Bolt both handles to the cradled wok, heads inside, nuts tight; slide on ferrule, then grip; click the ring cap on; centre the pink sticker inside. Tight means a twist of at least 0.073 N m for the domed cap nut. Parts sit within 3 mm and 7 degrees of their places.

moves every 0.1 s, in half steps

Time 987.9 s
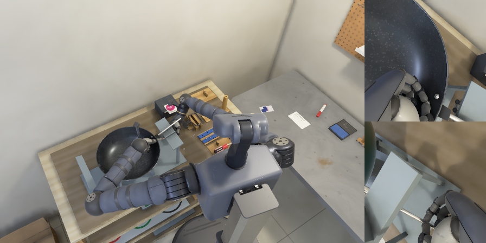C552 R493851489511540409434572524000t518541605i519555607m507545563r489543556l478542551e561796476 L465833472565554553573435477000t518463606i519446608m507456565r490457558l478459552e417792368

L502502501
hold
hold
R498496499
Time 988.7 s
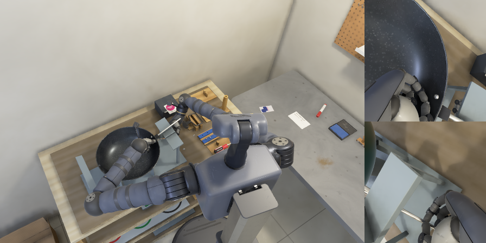C552 R492851490511540409435572524000t517541605i519556607m507545563r489543556l478542551e559794475 L465833472565554554573435477000t518464605i519446608m507456566r490458558l478459553e417792368

R498498504515510511500
R503498499518512515500
R504496500519514515500
Re550512511
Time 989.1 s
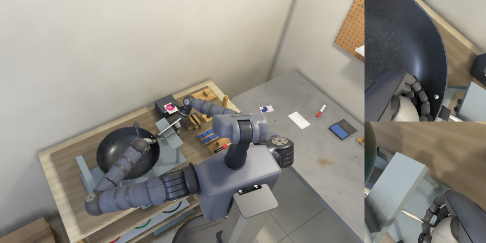C552 R492851490499552415431561538000t517541605i519556607m507545563r489543556l478542551e576801480 L465833472565554554573435477000t518464605i519446608m507456566r490458558l478459553e417792368

R501498498493498497500
R500500500479488488500
R498500499481488489500
Re471478496
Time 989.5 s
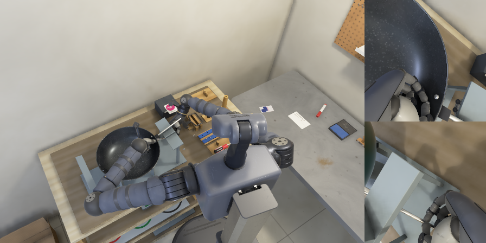C552 R492851490508543410433569527000t517541605i519556607m507545563r489543556l478542551e567797478 L465833472565554554572435477000t518464605i519446608m507456566r490458558l478459553e417792368

R501498498506504505500e531498514
R502498496520512514500
R502500495521514516500
R501500498503502503500
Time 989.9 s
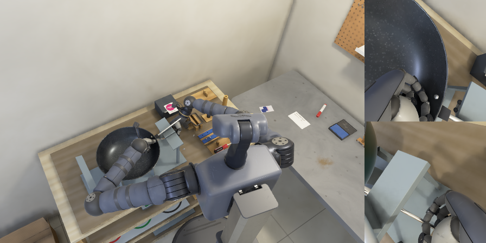C552 R492851489498553415431560539000t517541605i519555607m507545563r489543556l478542551e579799482 L465833472565554553573435477000t517464605i519446608m507456566r490458558l478459553e417792368

R497500501483490490500
R495500502480488486500
R497498503484490491500
R499494502500498500500e492486503
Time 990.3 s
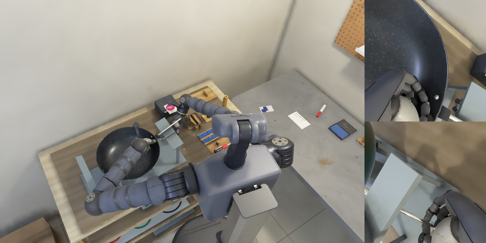C552 R492851490508542410433570527000t517541605i519556607m507545563r489543556l478542551e565795478 L465833472565554553572435477000t517464605i519446608m507456566r490458558l478459553e417792368

R503494499513508510500e566506528
R505496498519514515500
R503496499517512512500
R501498498501502503500
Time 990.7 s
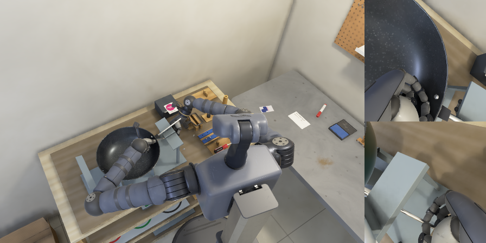C552 R492851490498553415431560539000t517541605i519556607m507545563r489543556l478542551e579797483 L465833472565554553573435477000t517464605i519446608m507456566r490458558l478459553e417792368

R498500499488494492500
R498500499483490490500
R498498499483488490500
R499498497483488488500
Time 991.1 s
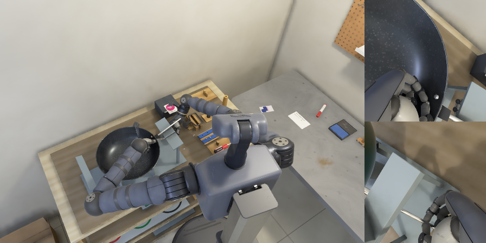C552 R492851490508542410433570527000t517541605i519556607m507545563r489543556l478542551e568795480 L465833472565554554573435477000t517464605i519446608m507456566r490458558l478459553e417792368

R501496498488492492500
hold
R501496498
hold
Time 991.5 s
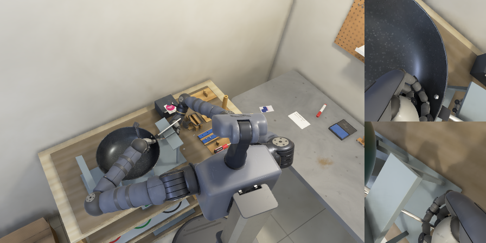C552 R492851489512539409435572522000t517541605i519556607m507545563r489543556l478542551e558792475 L465833472565554554573435477000t517464605i519446608m507456566r490458558l478459553e417792368

L504500502498498499500t500498500
L502500501479484484500t500499500i500502499
R501498498 L500500500452468465500t500501500i500499500
L500500500433458454500t500502500i500498500
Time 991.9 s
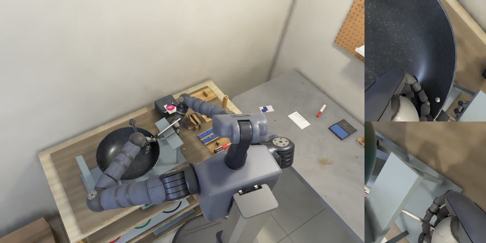C552 R493851489512539409435572523000t517541605i519556607m507545563r489543556l478542551e558792476 L465833471566555551562421505000t517464605i519446608m507456566r490458558l478459553e417794373

L502498501426454449500t500504500i500496500
R498500504505504504500 L502496501441464460500i499496500
R501500503513508510500 L501496498465478475500t500501500i499496500m500501504r500501504l500500502
R505498498517510512500 L501496498478486486500t500499501i499497500m500500506
